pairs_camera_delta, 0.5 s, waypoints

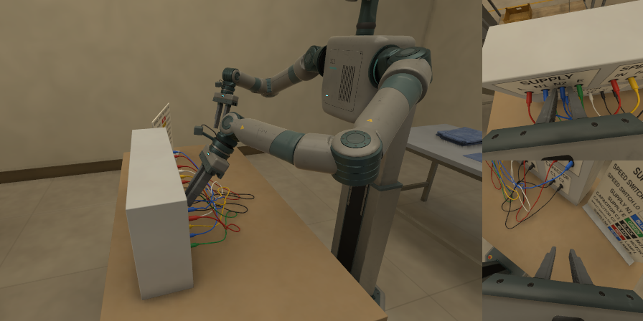R -110 -169 1406, -24 96 13, -75 -26 61, 34. L -160 115 838, -56 82 15, -31 -38 87, 26. Base. Camera 646, 1 -92 -40

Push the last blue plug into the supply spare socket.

R: position x=+1 y=-1 z=+1 | L: position x=+42 y=-26 z=+4 rotation rx=+0.0 ry=+0.3 rz=+0.5 | base forward=+0 left=+0 turn_left=+0.0
